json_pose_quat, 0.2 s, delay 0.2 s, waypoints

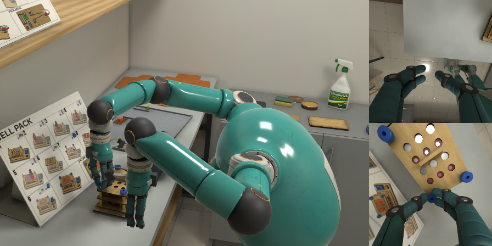R 515 140 102, 1 1 -100, -72 69 0, 9, tips 0 -13 145, 12 11 146, -12 15 146. L 360 393 171, 0 0 -100, -8 -100 0, 17, tips 0 18 145, 12 -17 146, -12 -17 147. Base. Camera 229 1321 858, 3 -91 -41, -100 -6 6
{"right": {"position": [0.515, 0.140, 0.102], "rotation": [0.008, -0.394, 0.919, 0.002], "gripper": 0.009, "thumb": [0.000, -0.013, 0.145], "index": [0.012, 0.011, 0.146], "middle": [-0.012, 0.015, 0.146]}, "left": {"position": [0.360, 0.393, 0.171], "rotation": [0.002, 0.999, -0.041, 0.001], "gripper": 0.017, "thumb": [0.000, 0.018, 0.145], "index": [0.012, -0.017, 0.146], "middle": [-0.012, -0.017, 0.147]}, "base": [0.000, 0.000, 0.000]}

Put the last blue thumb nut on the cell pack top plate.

{"right": {"position": [0.512, 0.141, 0.101], "rotation": [0.004, 0.063, 0.998, 0.003], "gripper": 0.000, "thumb": [0.000, -0.002, 0.141], "index": [0.012, 0.005, 0.144], "middle": [-0.012, 0.006, 0.143]}, "left": {"position": [0.361, 0.393, 0.171], "rotation": [0.000, 0.999, -0.041, -0.002], "middle": [-0.012, -0.016, 0.147]}}
